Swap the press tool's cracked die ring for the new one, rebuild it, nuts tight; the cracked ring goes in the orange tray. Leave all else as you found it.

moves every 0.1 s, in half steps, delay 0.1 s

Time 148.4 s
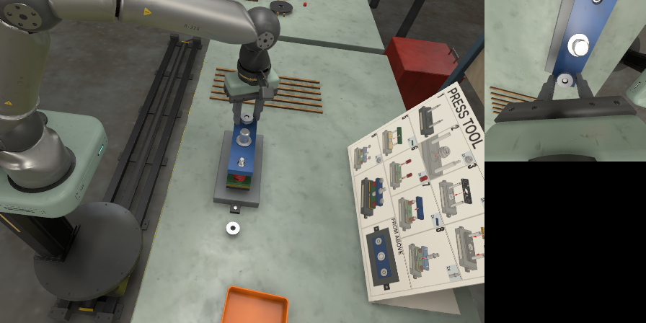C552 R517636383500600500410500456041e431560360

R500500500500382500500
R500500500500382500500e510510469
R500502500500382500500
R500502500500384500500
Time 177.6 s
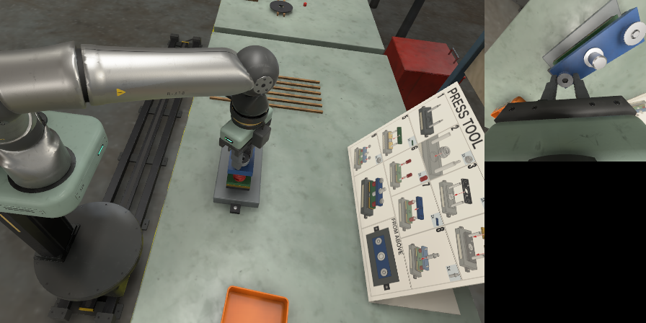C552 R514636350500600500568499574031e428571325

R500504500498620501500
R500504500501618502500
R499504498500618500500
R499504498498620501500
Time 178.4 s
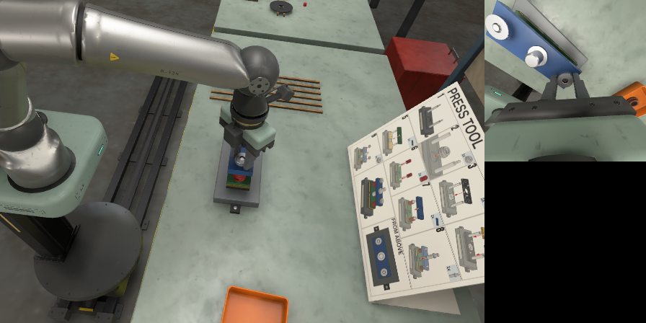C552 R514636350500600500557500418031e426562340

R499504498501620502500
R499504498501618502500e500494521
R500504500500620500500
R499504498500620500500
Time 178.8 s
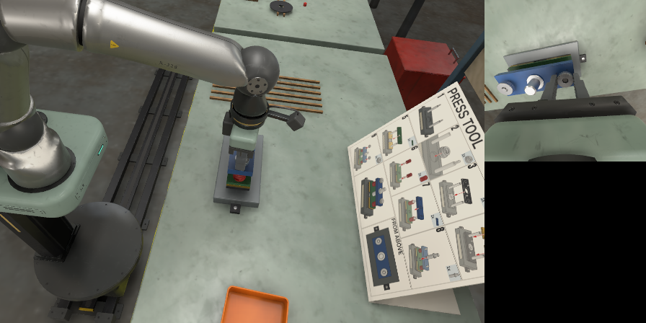C552 R514636350500600500471500404031e426560347

R499504498500620500500
R499504498500618500500
R499504498500618500500e502498515
R499502498500620500500
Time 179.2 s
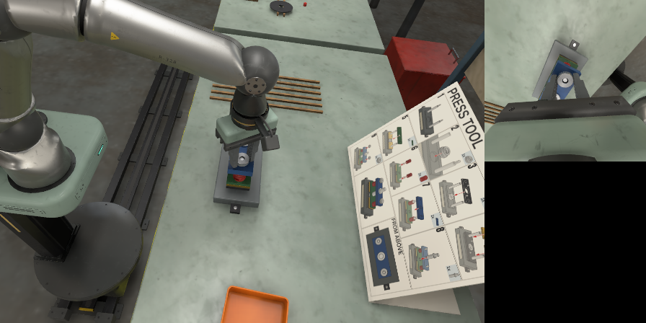C552 R514636350500600500407500463031e426558352

R499502498500620500500
R499502498500618500500
R499502498500620500500
R499502498500620500500
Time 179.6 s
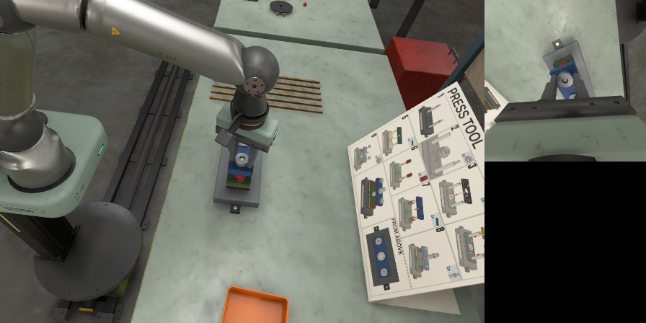C552 R514636350500600500420500559031e426558358

R499502498500618500500
R499502498500608500500e503500510
R499502498500568500500
R499502498500524500500
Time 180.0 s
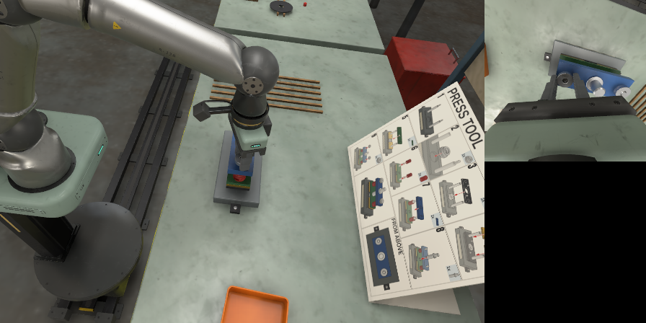C552 R514636350500600500489500599031e426557360

hold
hold
R499502498500450500510
R499502498500400500509
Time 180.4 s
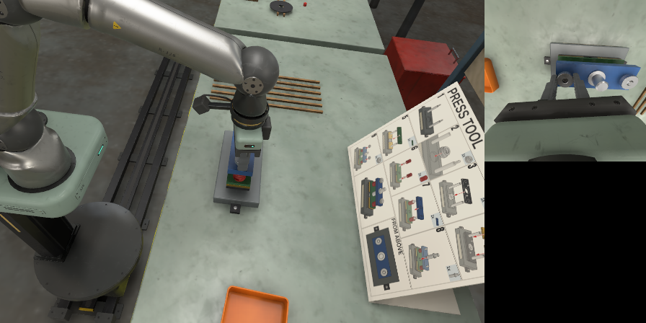C552 R514636350500600500494500600031e426557360

R499502498500382500500
R501498502500380500500
R501498502500382500500e499502478
R500500500500382500500
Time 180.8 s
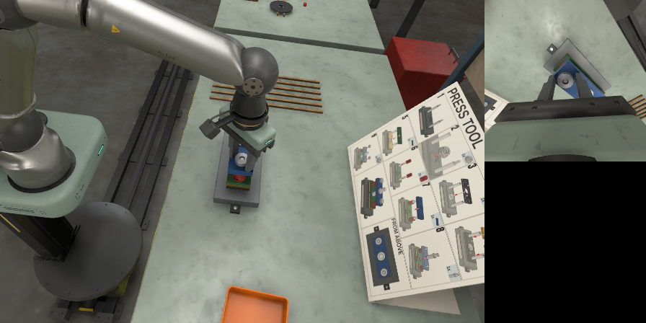C552 R514636350500600500423500563040e426558357

R499500498500382500500
R498500501500382500500
R500500500500384500500
R500500500500384500500e501508474
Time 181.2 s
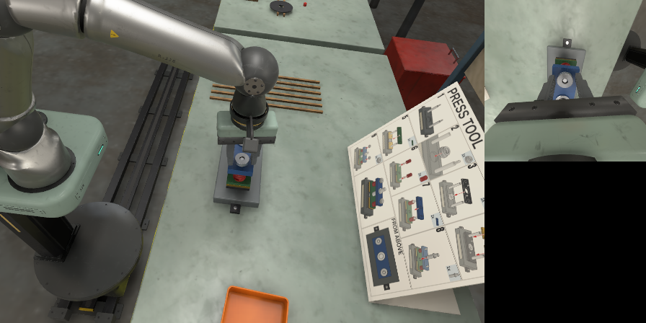C552 R514636350500600500402500479040e426558353

R500500500500382500500
R500500500500382500500
R501500502500382500500
R500500500500382500500
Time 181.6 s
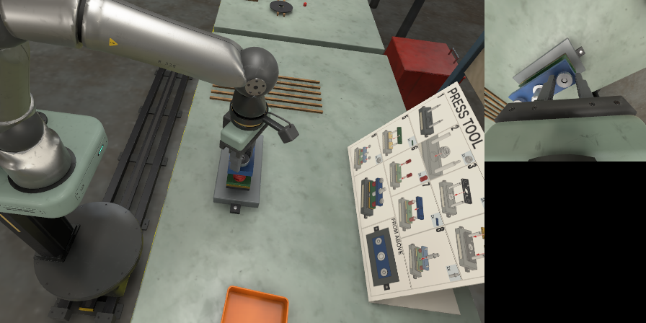C552 R514636350500600500466500406040e425560347

R500500500500382500500e502510468
R500500500500382500500
R499500498500384500500
R500500500500384500500
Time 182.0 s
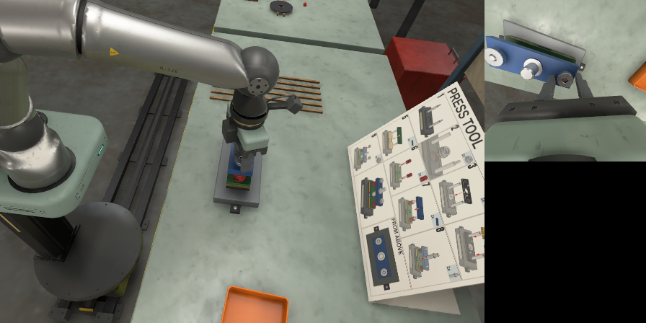C552 R514636350500600500553500415040e425562340

R500500500500382500500e503516466
R500502500500382500500
R500500500500382500500
R501500502500382500500e506522462
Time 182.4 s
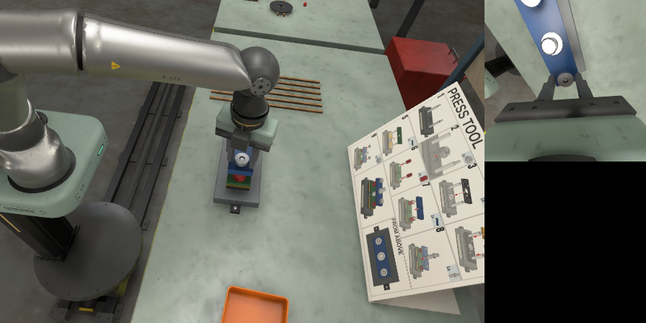C552 R514636350500600500597500477040e426565335

R500500500500384500500
R499500498500384500500
R500500500500382500500e506530459
R500502500502398499460
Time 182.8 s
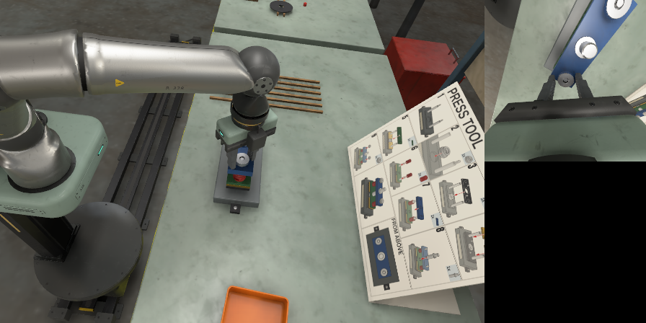C552 R514636350500600500579500562040e427569327

R500502500502482499500
R499500498500572500500
R499500498500612500500
R500500500498620501500e493474536
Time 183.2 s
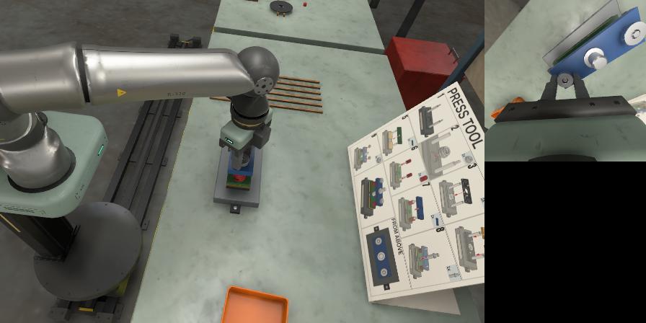C552 R514636350500600500567500574031e428571325

R500500500498622501500
R499500498500620500500
R499500498500618500500
R499500498501618502500
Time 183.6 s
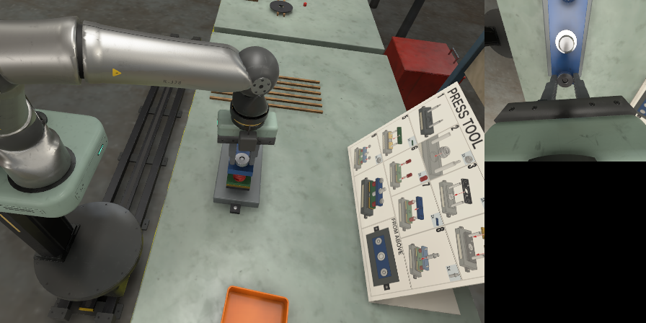C552 R514636350500600500600500492031e426565333

R500500500499618503500e499488531
R500500500498618501500
R499500498500618500500
R499500498500618500500
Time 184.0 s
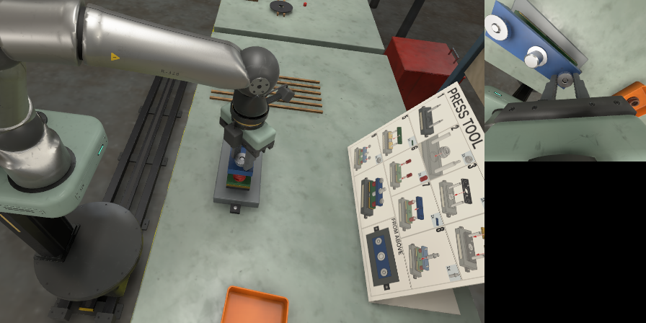C552 R514636350500600500556500417031e426562341

R499500498500618500500
R500500500500616500500e500494521
R500498500501616502500
R499498498501618502500
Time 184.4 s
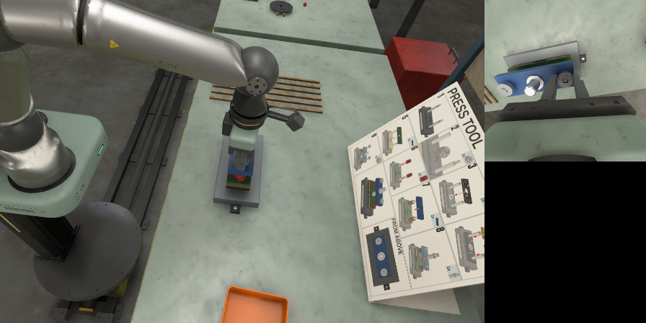C552 R514636350500600500470500404031e425559347

R499498498500618500500
R499498498500618500500
R499498498500618500500
R499498498498618501500e500496516
